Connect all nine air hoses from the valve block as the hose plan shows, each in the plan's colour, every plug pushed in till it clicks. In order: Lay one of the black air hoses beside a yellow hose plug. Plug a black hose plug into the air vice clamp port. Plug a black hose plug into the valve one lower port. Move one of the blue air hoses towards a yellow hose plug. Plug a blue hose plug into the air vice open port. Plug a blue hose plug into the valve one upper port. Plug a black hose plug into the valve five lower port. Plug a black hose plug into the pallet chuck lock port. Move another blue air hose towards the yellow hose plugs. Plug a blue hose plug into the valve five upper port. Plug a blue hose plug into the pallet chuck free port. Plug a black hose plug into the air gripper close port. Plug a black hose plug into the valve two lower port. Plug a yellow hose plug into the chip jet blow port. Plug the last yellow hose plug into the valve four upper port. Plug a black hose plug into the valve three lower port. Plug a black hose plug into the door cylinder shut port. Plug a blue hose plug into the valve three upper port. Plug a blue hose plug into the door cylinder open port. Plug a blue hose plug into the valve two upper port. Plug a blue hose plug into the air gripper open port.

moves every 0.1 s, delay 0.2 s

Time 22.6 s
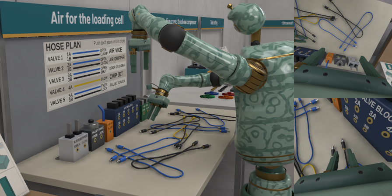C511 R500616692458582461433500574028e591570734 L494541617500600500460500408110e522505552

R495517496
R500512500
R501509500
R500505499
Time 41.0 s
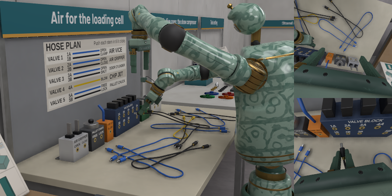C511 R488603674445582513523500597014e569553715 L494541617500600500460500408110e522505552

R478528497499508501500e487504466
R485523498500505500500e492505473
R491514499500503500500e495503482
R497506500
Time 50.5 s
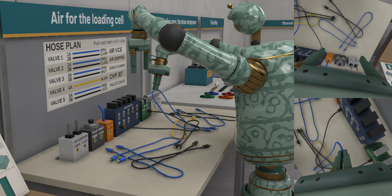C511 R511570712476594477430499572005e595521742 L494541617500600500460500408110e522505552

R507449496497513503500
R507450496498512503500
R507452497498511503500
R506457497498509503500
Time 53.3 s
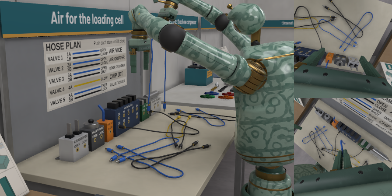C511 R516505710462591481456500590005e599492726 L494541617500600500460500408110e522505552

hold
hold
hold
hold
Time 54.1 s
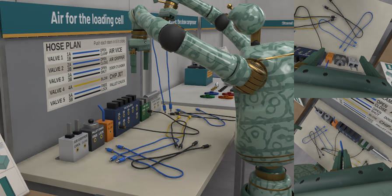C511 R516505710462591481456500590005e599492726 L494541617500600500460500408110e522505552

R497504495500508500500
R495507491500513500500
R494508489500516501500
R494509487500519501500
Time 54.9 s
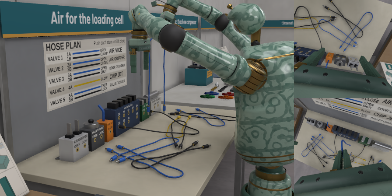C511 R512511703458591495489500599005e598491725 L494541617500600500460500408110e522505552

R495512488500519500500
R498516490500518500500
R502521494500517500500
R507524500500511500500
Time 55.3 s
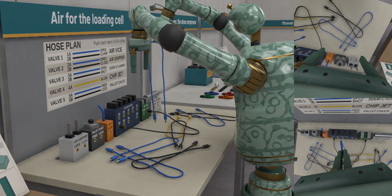C511 R509517698459591509521500598005e595491722 L494541617500600500460500408110e522505552

R511525505500505500500e508505513
R514524508
R515523509
R517525511500500499500
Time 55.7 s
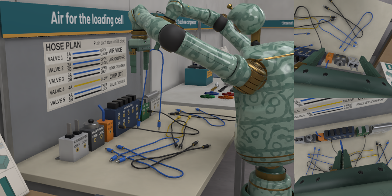C511 R512527699459590513531500595005e598493727 L494541617500600500460500408110e522505552

R519528514
R525530518
R529531521499500498500
R532531523
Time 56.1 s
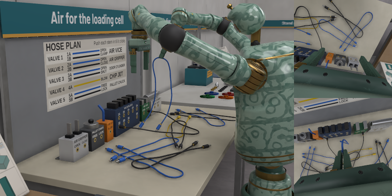C511 R521540706460590514532500595005e604499736 L493541617500600500460500408110e522505552

R532532524499500497500
R533532524
R533532525499500498500
R533532525499500498500
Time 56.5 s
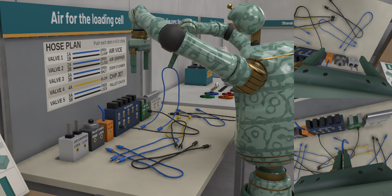C511 R533553716462592512531500595005e617508747 L494541617500600500460500408110e522505552

R533532524500500497500
R532533524500500497500
R532534524
R531534524499501498500
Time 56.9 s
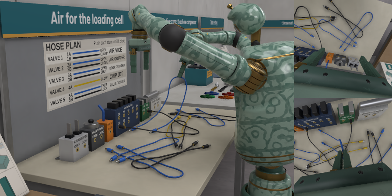C511 R545566726465593512531500595005e631518754 L494541617500600500460500408110e522505552

R531534524
R531535523500500497500
R530535523500500497500
R529536523499500498500
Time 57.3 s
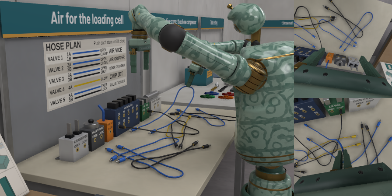C511 R560582738468594511532500595005e646530756 L494541617500600500460500408110e522505552

R529537523499500498500
R529537522500500498500
R528537522500500498500
R528537522500500498500
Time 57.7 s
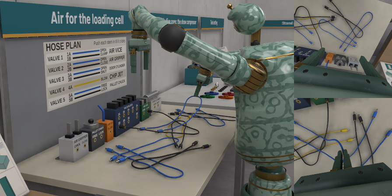C511 R570596747470595509531500595005e659540754 L494541617500600500460500408110e522505552

R528537522500501498500
R528537521499501498500
R527536520499500498500e512503495
R521529517
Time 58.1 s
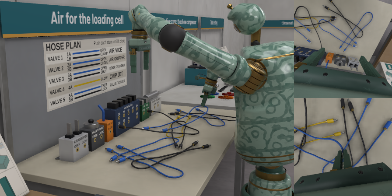C511 R582612756473596509532500595005e668545751 L494541617500600500460500408110e522505552

R515520513500500499500
R509510507
hold
hold
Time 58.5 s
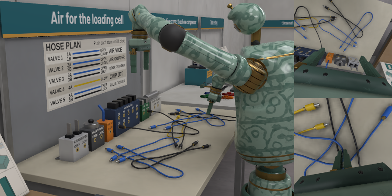C511 R589624763475597508532500595005e671545750 L494541617500600500460500408110e522505552

hold
hold
hold
R499499499
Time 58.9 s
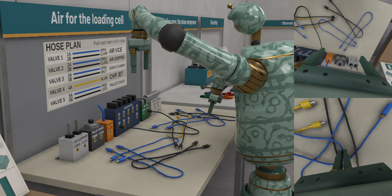C511 R590624763475597508532500595005e671545750 L494541617500600500460500408110e522505552

hold
hold
hold
R500500500500500500523
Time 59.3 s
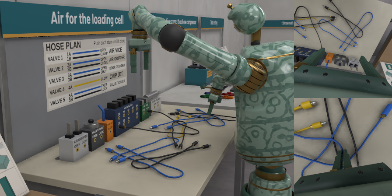C511 R589624763475597508532500595005e671545750 L494541617500600500460500408110e522505552

hold
hold
hold
R501496500
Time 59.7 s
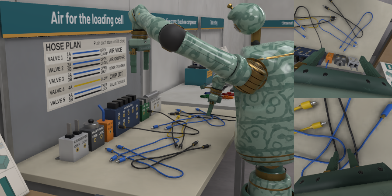C511 R589624763475597508532500595028e671545750 L494541617500600500460500408110e522505552

R501491500
R498485499501499500500
R495480496501496501500
R489473493501493503500
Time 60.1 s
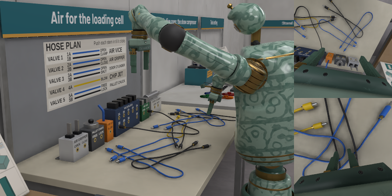C511 R589620763475596509531500595028e672545749 L494541617500600500460500408110e522505552

R483464489501489504500
R476462484501485505500
R467468478501483506500
R460478473500482507500
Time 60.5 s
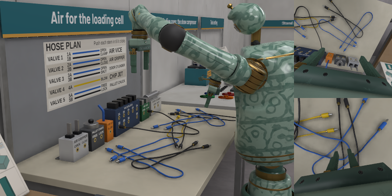C511 R582607758469595506516500599028e671544750 L494541617500600500460500408110e522505552

R456488470500482507500
R453495469499482507500
R452498467499482507500
R453499467499482507500
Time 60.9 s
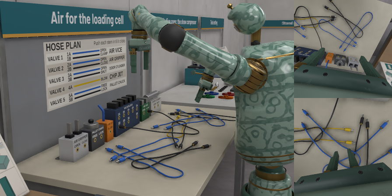C511 R562601744459591495487500599028e658541754 L494541617500600500460500408110e522505552

R453499466498481507500e454492507
R453499467497482507500e453492504
R453499468497482508500e453494501
R455502468497483507500
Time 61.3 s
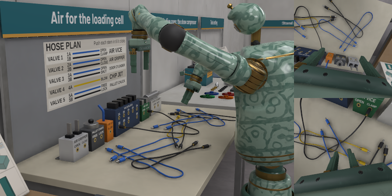C511 R545600731455587482464500593028e639537757 L494541617500600500460500408110e522505552

R457506469497485506500
R463510474498489505500
R473512481499494503500
R484509489
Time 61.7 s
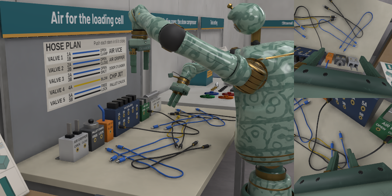C511 R526603717453583468444500583028e620538755 L493541617500600500460500408110e522505552

R494504496500499501500
hold
hold
hold
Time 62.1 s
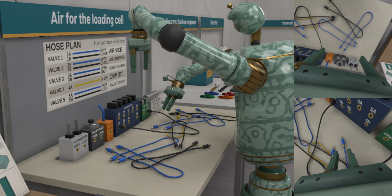C511 R523605715453582467442500582028e616539754 L494541617500600500460500408110e522505552

hold
hold
R501500501
hold
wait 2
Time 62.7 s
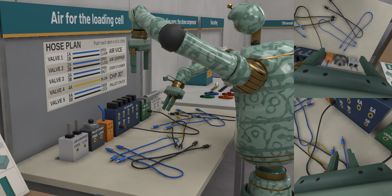C511 R523605716453582467442500582028e616540754 L494541617500600500460500408110e522505552

R495506496
R488513491
R480523486500501500500
R475529483
R476531483
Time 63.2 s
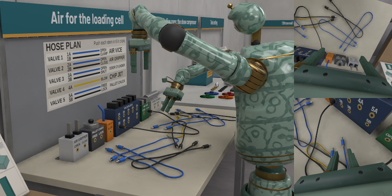C511 R520609713453582467442500582028e610542752 L494541617500600500460500408110e522505552

R480529486
R488523492
R496517498
R500512500
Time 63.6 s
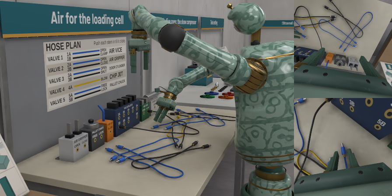C511 R510622706453582467443500582028e599549746 L494541617500600500460500408110e522505552

R501509500
hold
hold
hold
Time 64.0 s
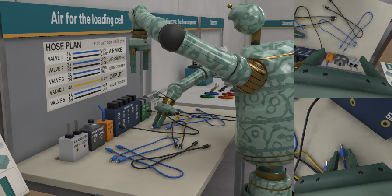C511 R510627706453582467443500582028e599552746 L494541617500600500460500408110e522505552

R501499499499500500491
R501496499499500500486
hold
hold
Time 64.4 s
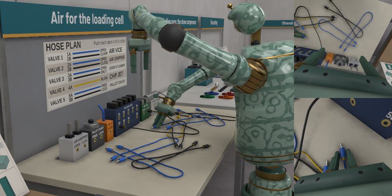C511 R510626706453582467443500582015e599552746 L494541617500600500460500408110e522505552

R500501500
R500502500
R500503500
R501502500
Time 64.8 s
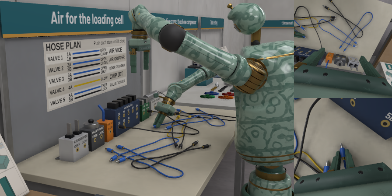C511 R510626706453582467443500582015e599552746 L494541617500600500460500408110e522505552

R501502499
hold
hold
R501502500500500499492
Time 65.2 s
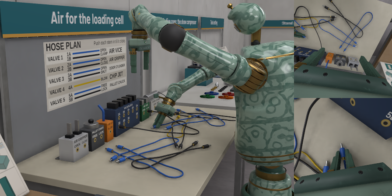C511 R510627706452581467443500582015e599552746 L494541617500600500460500408110e522505552

R501502500500500499492
R501502499500500499493
hold
R501500500
R501493502500502500500e500492502
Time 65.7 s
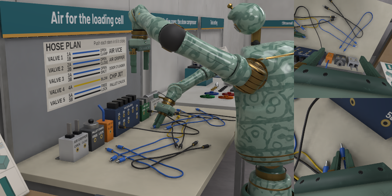C511 R510627706453582467443500582014e599552746 L494541617500600500460500408110e522505552

R500483506500505500500
R498468511500508500500
R498459515500510500500
R499456517500514500500
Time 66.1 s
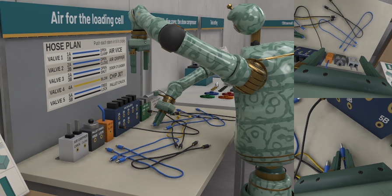C511 R510620709451582470449500586014e600547747 L493541617500600500460500408110e522505552

R500460518500516500500
R501470517500518500500
R502480516500518500500
R503488515500519500500
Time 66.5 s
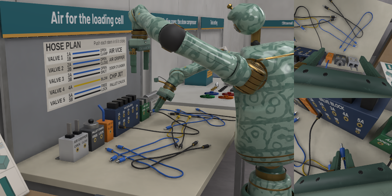C511 R509604716445582482469500595014e605538750 L494541617500600500460500408110e522505552

R504494514500519499500
R504497513500518499500e499494499
R504500513500518500500e499495499
R504502514501519500500
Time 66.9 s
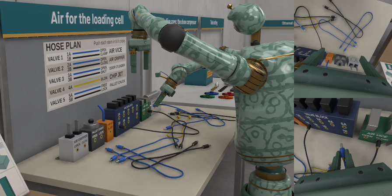C511 R511600723443582499499501600014e607535751 L494541617500600500460500408110e522505552

R503506516501519500500
R499513519500518500500
R496520523500517500500
R492527524500514499500
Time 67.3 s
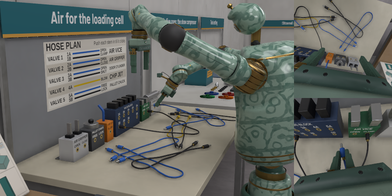C511 R511605731444582514526501597014e605536750 L494541617500600500460500408110e522505552

R490529523500510500500
R491525518501507500500
R494517513501504500500
R497508506500502500500
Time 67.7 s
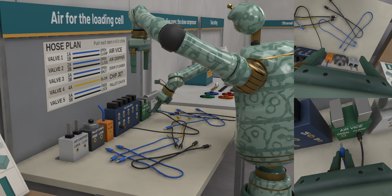C511 R506616739447582522539500592014e600542748 L494541617500600500460500408110e522505552

hold
hold
hold
hold
R494500503501500502500
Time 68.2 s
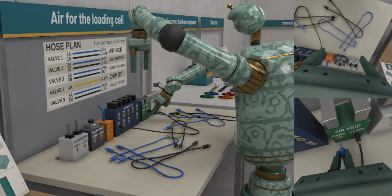C511 R506617740448582523540500592014e599544747 L494541617500600500460500408110e522505552

R489499506502499503500
R489500506
R492499504500500501500
R493499503
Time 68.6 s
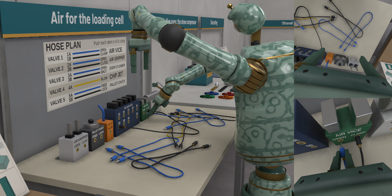C511 R502617742445580523539500592014e598545746 L494541617500600500460500408110e522505552

R493499504
R492499503
R489500505
R489500506501500501500e492499495
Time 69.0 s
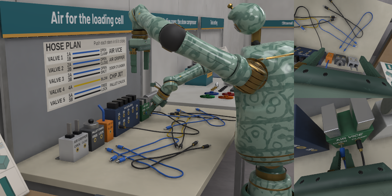C511 R500617743446581523539500592014e596546745 L494540616500600500460500408110e522505552

R489500506501500502500
R488500507
R487500507502500503500
R487500507
